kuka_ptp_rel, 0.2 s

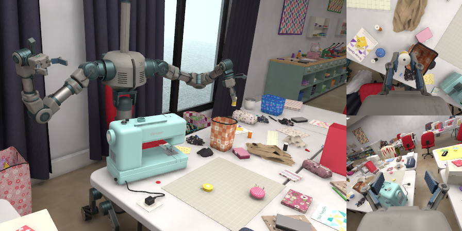R joints 13 49 62 120 -80 85 4, 357 -475 551, 89 45 -7, 42 -87 -26, 96. L joints 2 70 28 111 -119 108 43, 388 583 319, 29 23 -93, 62 -78 -1, 27. Torso joints 376. Base. Camera 1610 -759 793, -77 55 -33, 56 83 7

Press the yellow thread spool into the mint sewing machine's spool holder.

L: PTP_REL {A1 7.23, A2 5.78, A3 -8.89, A4 2.95, A5 7.31, A6 -1.06, A7 4.93}
L: GRIP(0.2)
